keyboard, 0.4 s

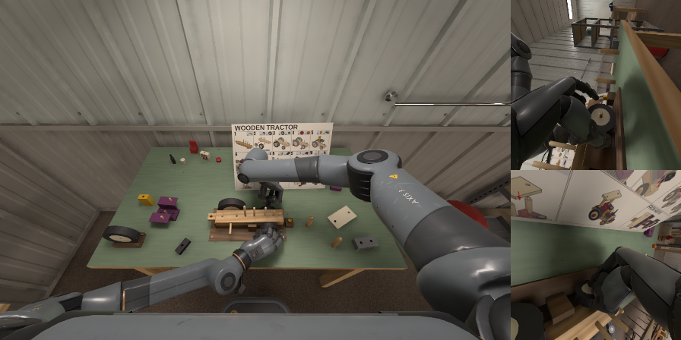R 55 660 356, -8 74 -67, 75 48 45, 0, tips 23 44 80, 24 48 124, 6 44 75, -13 40 67. L 48 658 247, 21 56 80, -89 44 -8, 50, tips 17 -1 124, 28 -90 125, 6 -43 73, -13 -41 64. Base. Head 0 50. Camera 1527, 0 77 64, 100 0 0

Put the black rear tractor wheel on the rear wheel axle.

L> r19 s36 x1 thumb 0 -3 1 middle 0 -1 2
